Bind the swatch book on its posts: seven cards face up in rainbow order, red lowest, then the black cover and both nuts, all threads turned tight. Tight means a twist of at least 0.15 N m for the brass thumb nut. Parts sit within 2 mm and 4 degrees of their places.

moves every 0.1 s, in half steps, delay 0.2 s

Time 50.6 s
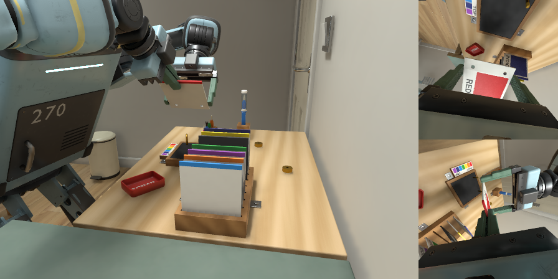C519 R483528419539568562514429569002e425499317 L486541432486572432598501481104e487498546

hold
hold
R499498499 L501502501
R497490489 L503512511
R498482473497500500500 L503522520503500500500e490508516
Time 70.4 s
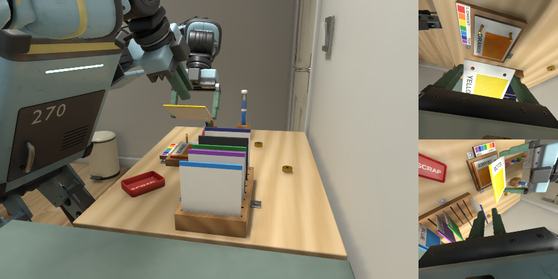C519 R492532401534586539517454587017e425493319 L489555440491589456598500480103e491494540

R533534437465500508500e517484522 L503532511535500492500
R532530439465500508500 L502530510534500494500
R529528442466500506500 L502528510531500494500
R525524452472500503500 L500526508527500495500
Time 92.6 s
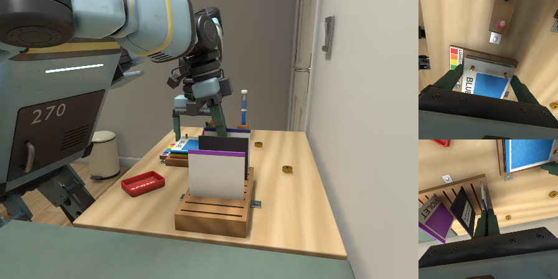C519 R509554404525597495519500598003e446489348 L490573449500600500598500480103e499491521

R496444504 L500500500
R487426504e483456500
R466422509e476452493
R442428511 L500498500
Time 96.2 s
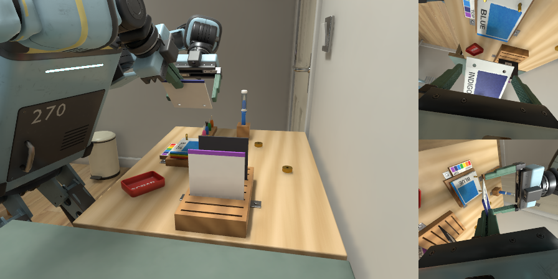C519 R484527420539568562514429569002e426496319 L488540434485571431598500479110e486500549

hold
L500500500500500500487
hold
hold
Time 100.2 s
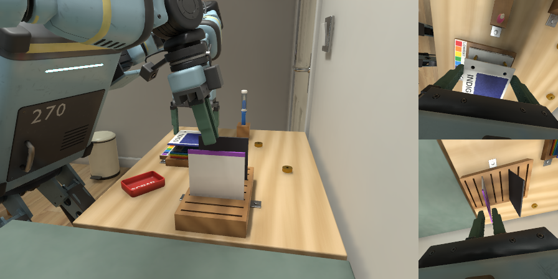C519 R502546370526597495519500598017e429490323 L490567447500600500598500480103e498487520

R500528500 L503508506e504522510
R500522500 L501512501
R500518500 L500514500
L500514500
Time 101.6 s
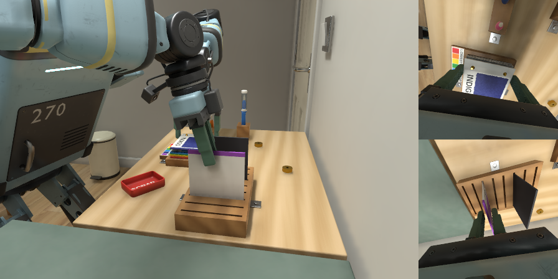C519 R502554370526597495519500598017e430493323 L491571449500600500598500480103e499492522

L494500503
L493500499
L494500494
L499500496
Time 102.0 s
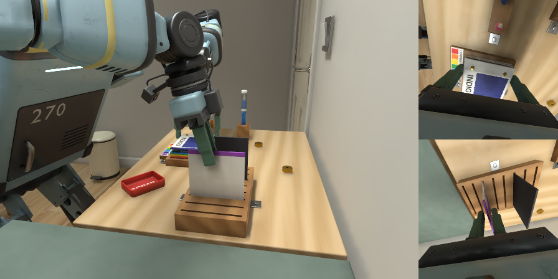C519 R502554370526597495519500598017e430493323 L490571449500600500598500480103e499492523

L503500497
L504500501
hold
L500500503
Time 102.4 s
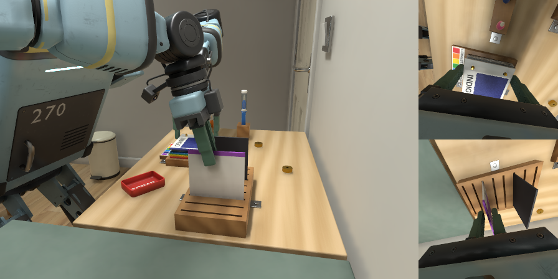C519 R502554370526597495519500598017e430493323 L490571449500600500598500480103e499492522

hold
hold
R500500500500500500483 L500506500
L500510500
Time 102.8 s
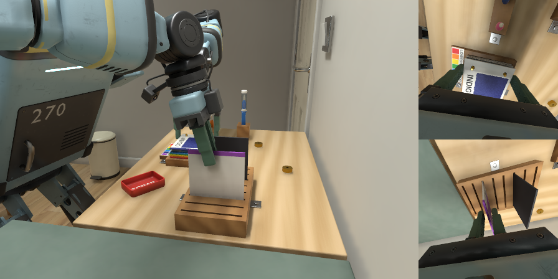C519 R502554370526597495519500598017e430493323 L490571449500600500598500480103e499492522

L500508500
R500498500 L500506500
R500484500
R500464500 L500502500500500500510
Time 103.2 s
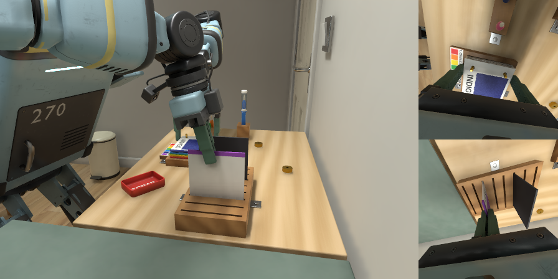C519 R502554370526597495519500598002e430493323 L490573449500600500598500480103e499493522

R496440501 L500500500
R486424503
R466416506
R446418509 L500498500
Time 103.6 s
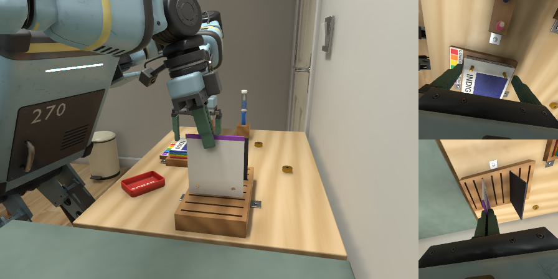C519 R501542370526597495519500598002e428488323 L491573449500600500598500480110e499493522

R434420511e459452491 L500484500
R432426518501500501500 L500466497497500500500
R445446536511500500500 L498452493486500503500
R464470557523500497500 L497446489475500506500e477492550
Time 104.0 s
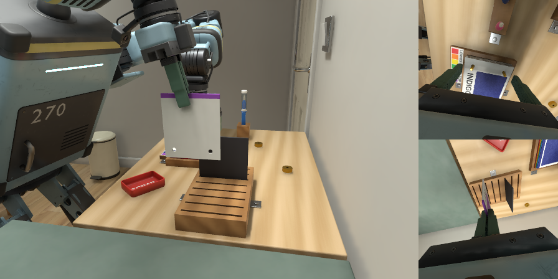C519 R486523375526596497519498598002e419478321 L490568449500600498598500480110e499492523

R483494570532500495500 L498446484469500506500
R497508575537500494500 L497450480466500506500
R504514576537500494500 L497454480463500506500
R504514576537500494500e513526496 L495454482463500506500
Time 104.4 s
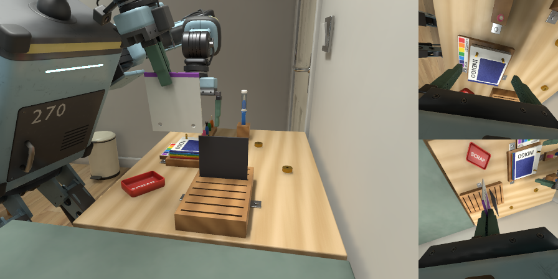C519 R483522388530594516519477596002e418481319 L490557445496597477598500480110e493492535

R504514576538500492500e510524496 L495452482465500508500
R504512573538500492500e513532496 L497450483465500508500
R504512571535500492500 L498450484465500508500
R501512568534500494500 L498454484468500508500
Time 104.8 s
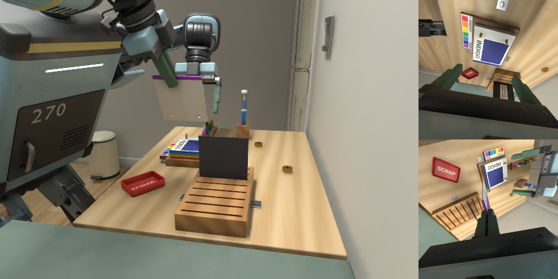C519 R484525405535584542517451585002e421487318 L489547441491587452598499480110e488497545

R501508559528500494500 L497462486472500506500
R501506545524500495500 L497468489479500505500
R500504531517500497500 L498476493485500504500
R502504518510500498500 L499486496489500503500
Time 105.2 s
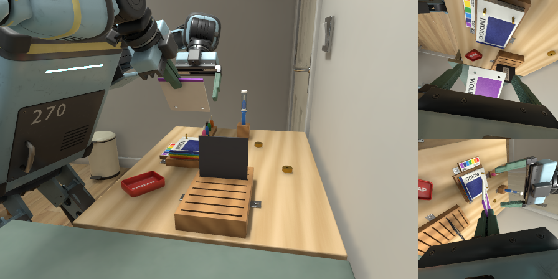C519 R484527418538572559514433573002e425494318 L488538439487574434598500480110e484501551

R502502510504500499500
hold
hold
L501500499
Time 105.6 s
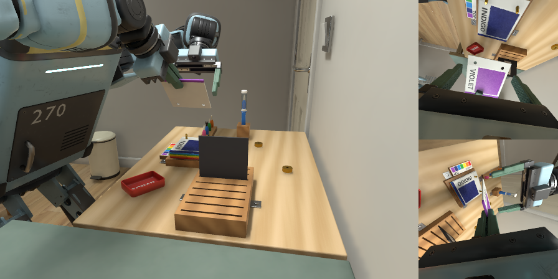C519 R484528420539568562514429569002e426495319 L488536438486571431598500480110e483502552

hold
L500500500
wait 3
L498506493
L496514487
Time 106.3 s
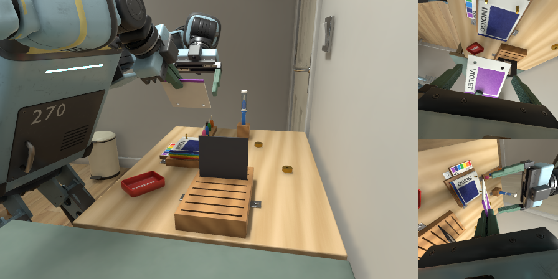C519 R484528420539568562514429570002e426495319 L488536438486571431598500480110e483502552

L494518483
L495518482501500501500e512490484
L497516486
L498512490
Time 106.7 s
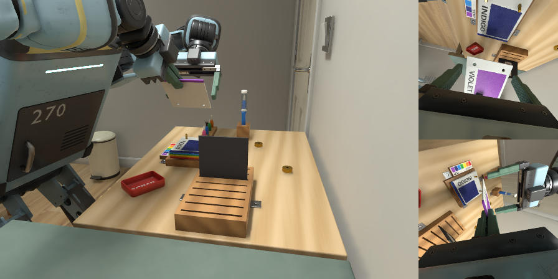C519 R484528420539568562514429570002e426495319 L487539435486571431598500480110e486501549

hold
hold
L500500500
L501500499500500500487
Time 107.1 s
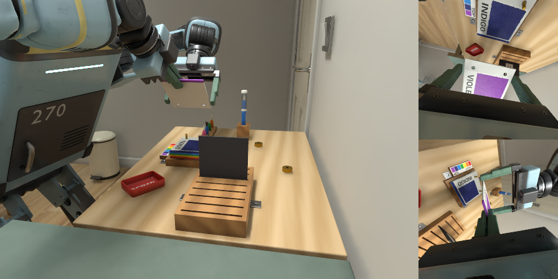C519 R484528420539568562514429570002e426495319 L487541433486571431598501480110e487501548

hold
L500500500
hold
R500500500500500500515
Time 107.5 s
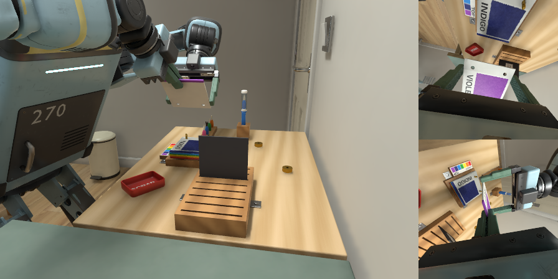C519 R484528420539568562514429570002e426495319 L487541433486571431598501481104e487501548

hold
L500500500500500500490
hold
R500494494 L500506506
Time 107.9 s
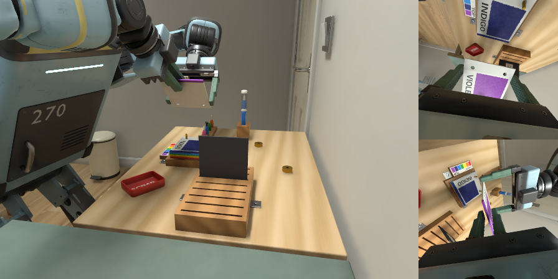C519 R484528420539568562514429570017e426495319 L487541433486571431598501481103e487501548

R497482483 L503516517
R504486470493500502500 L505528521507500498500
R518504462480500503500 L503538520521500495500
R530520457470500505500e507472515 L503540517531500494500
R535530456466500506500 L504538513534500494500
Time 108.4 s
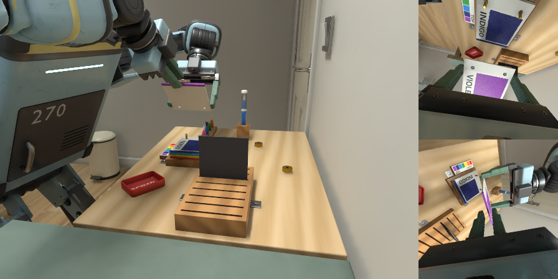C519 R486526415538573557515434574017e424494318 L488547437487576436598501481103e486502549

R536534457465500508500 L503536511535500492500
R536536460465500508500 L503536511535500492500e526470450
R536534460463500506500 L503536511535500492500e525466446
R538532458463500506500 L503534511535500492500
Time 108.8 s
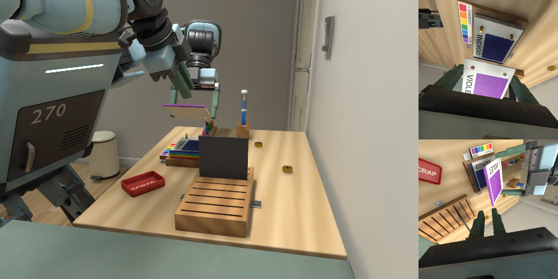C519 R492532406534586539517454587017e429489323 L488554439491589456598500480103e492496539

R536532460465500508500 L503532511535500492500
R535532461466500506500 L503530511532500492500
R532526464469500503500 L502528510528500494500
R525520471475500503500 L500522508524500495500
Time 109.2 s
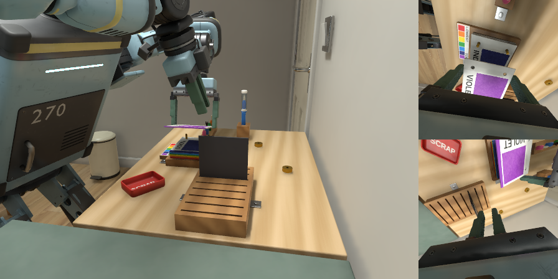C519 R500539397528595514519480596017e435486332 L489562442496598481598500481103e497491526

R518514479480500503500 L502516507520500497500
R512510484486502503500 L500512506514500497500
R508506491 L500506503507500498500
R503504497497500500500
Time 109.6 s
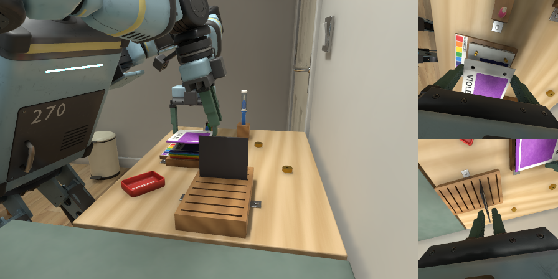C519 R505543391526597497519498598017e438485337 L489566444500600498598500481103e499489518

hold
hold
hold
hold
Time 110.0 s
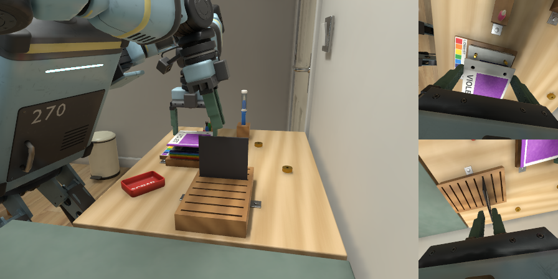C519 R506544390525597495519500598017e439485337 L490567444500600500598500481103e499489517

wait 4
R500514500 L502502510
R500528500 L502502518
R501536501 L503502523e492496523
R501536501 L503504520
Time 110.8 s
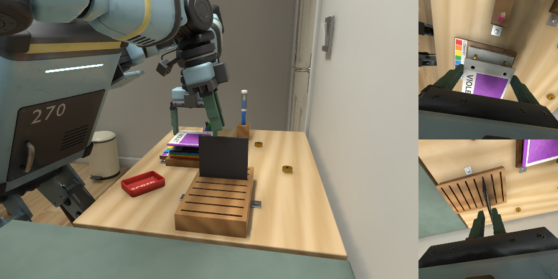C519 R506547390525597495519500598017e439487337 L490567446500600500598500481103e499489520

R499532501 L502506513
R500526500 L503508506
R500514500 L501512501
L500514500
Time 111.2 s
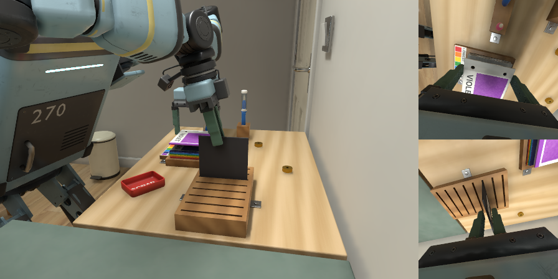C519 R506554390525597495519500598017e440490337 L490568449500600500598500481103e498489522

L500514500
R500500500 L500512500
L500506500
hold
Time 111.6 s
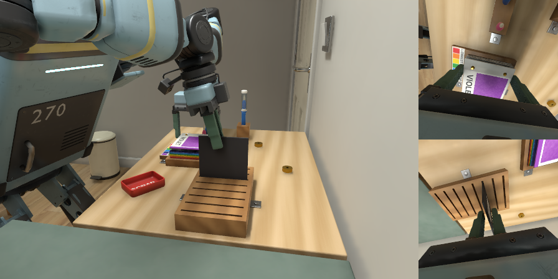C519 R506554390525597495519500598017e440491337 L490571449500600500598500481103e499491522

hold
R500500500500500500483 L500502500
Re499494501 L500506500
hold
R500496500 L500500500500500500510
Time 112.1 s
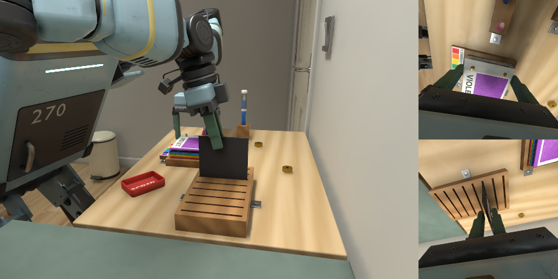C519 R506554390525597495519500598003e440490337 L490572449500600500598500481103e499491522

R500484500
R500468500
R494446500
R487430502 L500498500
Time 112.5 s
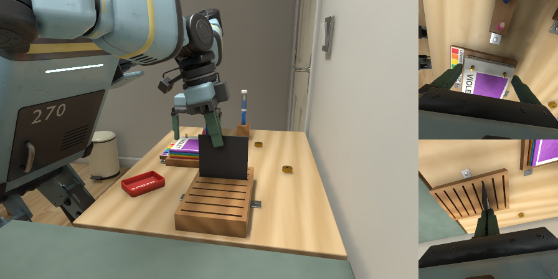C519 R506552390525597495519500598002e440488337 L490572449500600500598500481110e499492522

R466426506 L499484499
R442430511e467452488 L499468499497500500500
R427434515503500500500e462454482 L498454493486502503500
R424444521507500498500e462464479 L497446486473502505500
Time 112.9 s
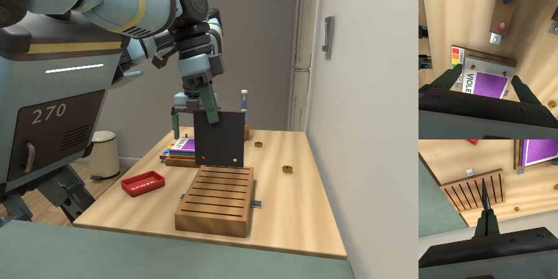C519 R501537391526597495519500598002e434480336 L490570449500600500598500481110e498490523

R444462532517500497500 L496448485469500506500
R465480542528500497500 L497450483466500506500
R484496543534500497500 L498454482465500508500
R494502541537500494500 L497454480465500508500
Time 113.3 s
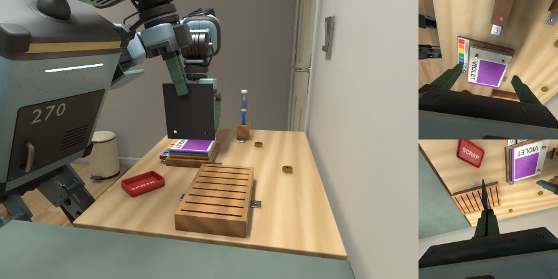C519 R487527397528596504519490598002e428476330 L489558446497598480598499480110e493491535

R496502541535500492500 L495454482465500508500
R498504540534500494500 L497452483465500508500
R498504542534500494500 L498452484465500508500e474514539
R498502540535500492500e493532479 L498456484466500506500e476514533
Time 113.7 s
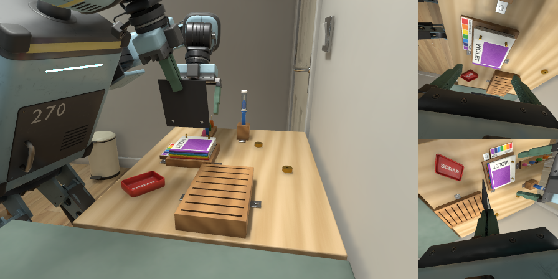C519 R485527407532590529518464592002e427483324 L489548442491589455598500480110e488497545

R496498538534500494500 L497462486473500505500
R495498534531500494500 L498470490479500505500
R498500528527500495500 L498478493483500503500
R499502524521500495500 L499486496489500503500
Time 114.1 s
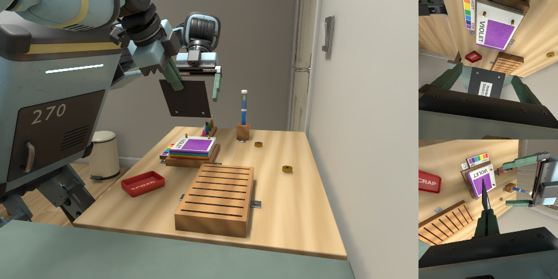C519 R485527415536578551516441579002e426490320 L488539439488576436598499480110e484500551

R499500516514500497500
R499500510510500498500
hold
hold
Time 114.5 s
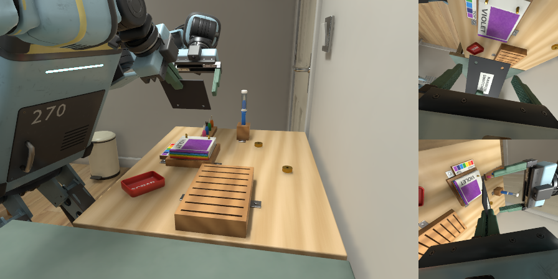C519 R484528420539569562514430570002e426495319 L488536438486571431598500480110e483501552

hold
hold
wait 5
L500506492
L498514484
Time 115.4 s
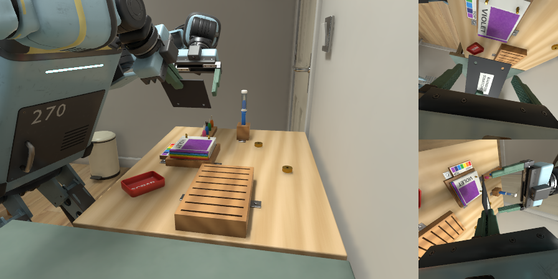C519 R484528420539568562514429569002e426495318 L488536438486571431598500480110e483501552

L498518482
L495518482
L496516485
L497512489
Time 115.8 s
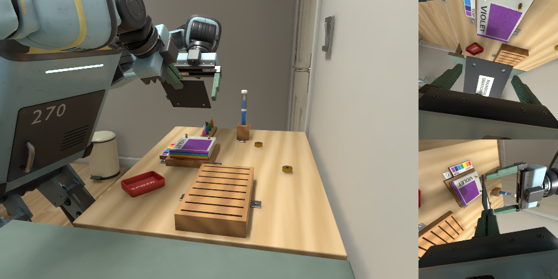C519 R484528420539568562514429569002e426495319 L488540434486571431598500480110e486500549

L500506494
hold
hold
L500500500500500500487
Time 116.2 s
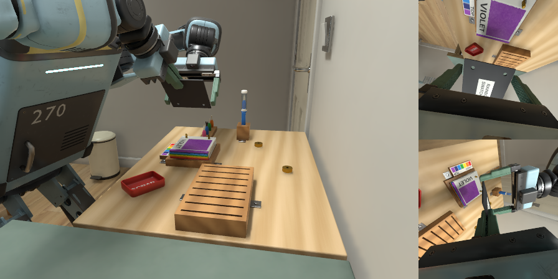C519 R484528420539568562514429569002e426495319 L487541433486571431598500480110e487500548

hold
hold
hold
R500500500500500500515
L500500500500500500490
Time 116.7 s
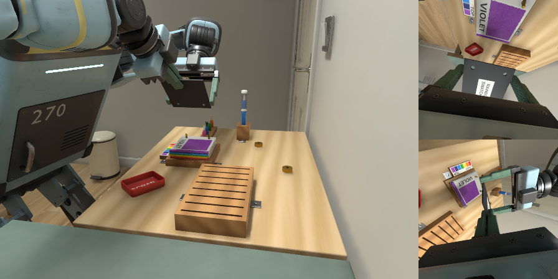C519 R484528420539568562514429569002e426495319 L487541433486571431598500480104e487500548

hold
hold
R499498499 L500502503
R497488489 L503510511
R493480473499500501500 L503522520504500499500
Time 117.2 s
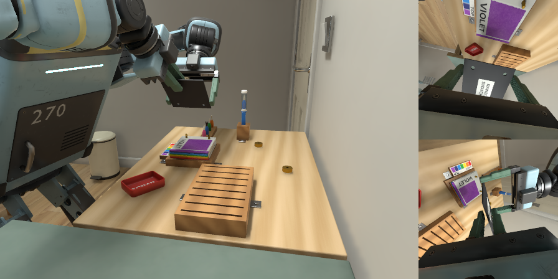C519 R484528420539568562514429569017e426495318 L487541433486571431598500480103e487501548

R482488447487502507500 L502534521514500497500
R471502421478502514500e457478475 L502540518527500495500e511482483
R462512410473502519500 L503540514534500494500
R459520407469504520500 L503536511535500492500
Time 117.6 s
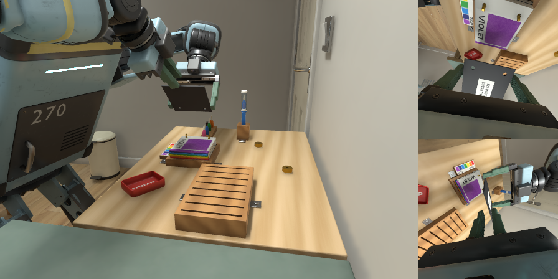C519 R481525412536574557517434574017e419493314 L488547437487576436598500480103e487500548

R460522409468504522500 L502536513535500492500
R460520409466504523500e466482486 L503534514535500492500
R459520407466504523500e467484488 L503534511535500492500
R459518407468502522500e469486489 L503534511535500492500
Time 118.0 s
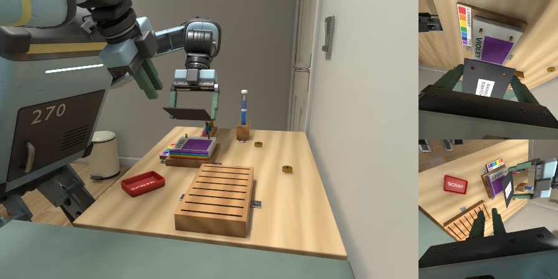C519 R472529391525589538528456585017e410490310 L488555440492591459598500480103e492495538

R460518409469502520500e472488492 L502532513534500494500
R462516413469504520500 L502528513531500494500
R466514426472504517500 L502524510528500494500
R475512440478502514500 L502520507523500497500
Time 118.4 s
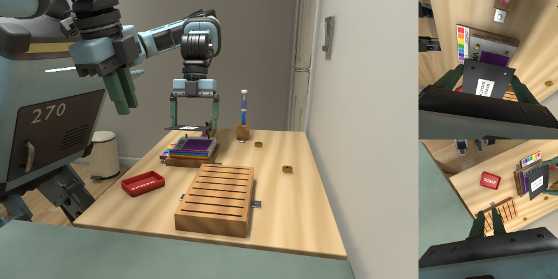C519 R463532371510598516535482592017e403488307 L489563442497599484598500480103e497490525

R481508456485502510500 L501514504514500497500
R488504472490502507500 L500508503508500497500e501486479
R494502489 L499504501504500499500e500490486
hold
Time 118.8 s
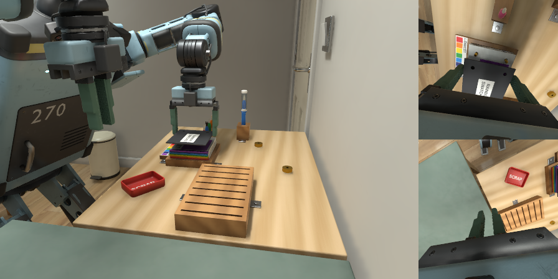C519 R458534359501600502538498593017e401488306 L489566444500600499598500480103e499487517

R500500500
hold
hold
hold
hold
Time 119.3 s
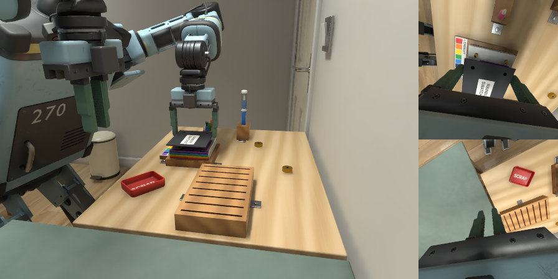C519 R457534358500600500538500593017e401488306 L489567444500600500598500480103e499487517

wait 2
L503500511
L505500521
L503502523
L503504520
L503506514
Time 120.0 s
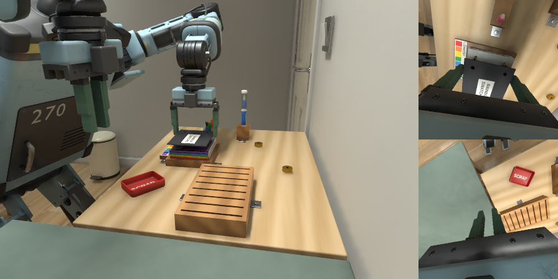C519 R457534358500600500538500593017e401488306 L490567447500600499598499480103e498488521

L502508507
L501512501
L500514500
L500514500
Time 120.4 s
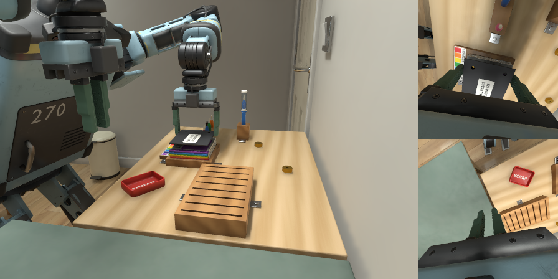C519 R457534358500600500538500593017e401488306 L490568449500600500598500480103e498489523

L500514500
hold
L500502500
hold
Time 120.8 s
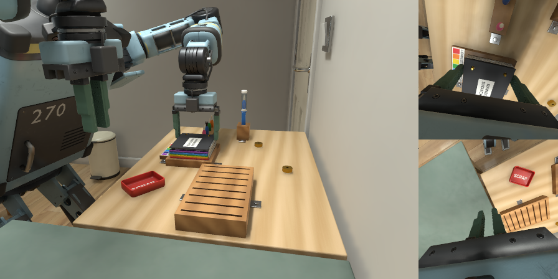C519 R457534358500600500538500593017e401488306 L490571449501600500598499480103e498490522

hold
L503502497
L504502496
L503502500
L503500506
L499498507
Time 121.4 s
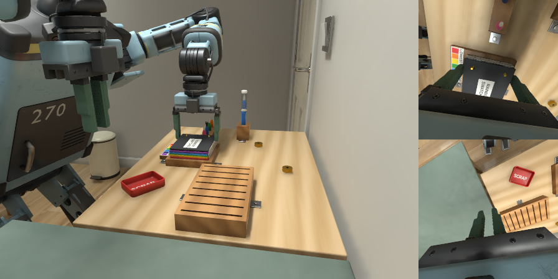C519 R457535358500600500538500593017e401488306 L491571449500600500598500480103e499491522

L493500504
L493500499
L496500496
L499500496
